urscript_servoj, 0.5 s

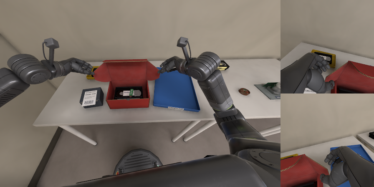R joints 38 41 -17 132 37 -91 92, 480 -190 243, 40 60 -69, 83 -55 0, 35, tips 15 22 125, 21 72 125, 4 72 125, -13 72 122, -27 74 110. L joints 73 63 -63 118 58 -54 95, 522 183 244, 25 -68 -70, -94 -34 0, 34, tips 15 -22 124, 21 -71 125, 4 -72 125, -12 -72 122, -28 -74 109. Torso joints 314. Base. Head -9 49. Camera 80 -11 550, 62 -10 -78, -15 -99 0
servoj([0.6651, 0.7095, -0.2922, 2.2992, 0.6375, -1.5892, 1.5991]) # right
rq_move(162) # right
set_thumb([0.015, 0.022, 0.125]) # right
set_index([0.021, 0.072, 0.125]) # right
set_middle([0.004, 0.072, 0.125]) # right
set_ring([-0.013, 0.072, 0.122]) # right
set_little([-0.027, 0.074, 0.110]) # right
servoj([1.2825, 1.1077, -1.1065, 2.0518, 1.0189, -0.9419, 1.6570]) # left
rq_move(164) # left
set_thumb([0.015, -0.022, 0.124]) # left
set_index([0.021, -0.071, 0.125]) # left
set_middle([0.004, -0.072, 0.125]) # left
set_ring([-0.012, -0.072, 0.122]) # left
set_little([-0.028, -0.074, 0.109]) # left
set_torso([0.314])
set_base([0.000, 0.000, 0.0000])
set_head([-0.1536, 0.8616])

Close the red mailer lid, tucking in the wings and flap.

servoj([0.6230, 0.8052, -0.1682, 1.9760, 1.0976, -1.2785, 1.0456]) # right
rq_move(130) # right
set_thumb([0.015, 0.016, 0.125]) # right
set_index([0.021, 0.078, 0.125]) # right
set_middle([0.004, 0.078, 0.125]) # right
set_ring([-0.013, 0.078, 0.122]) # right
set_little([-0.027, 0.080, 0.110]) # right
servoj([1.2700, 1.0354, -1.0802, 1.6179, 1.6899, -0.8287, 0.7171]) # left
rq_move(130) # left
set_thumb([0.015, -0.016, 0.124]) # left
set_index([0.021, -0.077, 0.125]) # left
set_middle([0.004, -0.078, 0.125]) # left
set_ring([-0.012, -0.078, 0.122]) # left
set_little([-0.028, -0.080, 0.109]) # left
